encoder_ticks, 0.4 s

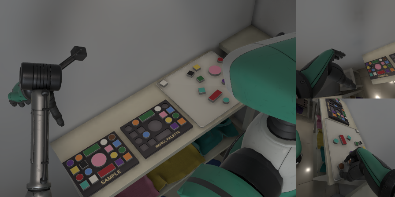R joints 24 98 -69 92 160 -29 -99, 321 -496 39, -1 -1 -100, 78 63 -1, 21, tips 15 22 124, 15 72 126, 7 43 74, -10 41 66, -21 39 59. L joints 94 61 -56 107 74 -96 40, 499 261 470, 0 0 -100, -100 0 0, 96, tips 15 12 123, 21 -106 124, 4 -106 125, -13 -107 122, -28 -104 102. Torso joints 302. Base. Camera -58 442 1096, 47 -44 -77, -74 -67 -7
2323,3158,1264,3097,3869,1716,925,21,15,22,124,15,72,126,7,43,74,-10,41,66,-21,39,59,3119,2738,1416,3260,2888,956,2500,96,15,12,123,21,-106,124,4,-106,125,-13,-107,122,-28,-104,102,302,0,0,2048

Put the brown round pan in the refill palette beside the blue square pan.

2321,3152,1267,3096,3860,1722,932,21,15,22,124,15,72,126,7,43,74,-10,41,66,-21,39,58,3119,2738,1416,3260,2888,956,2500,96,15,12,123,21,-106,124,4,-106,125,-13,-107,122,-28,-104,102,302,0,0,2048
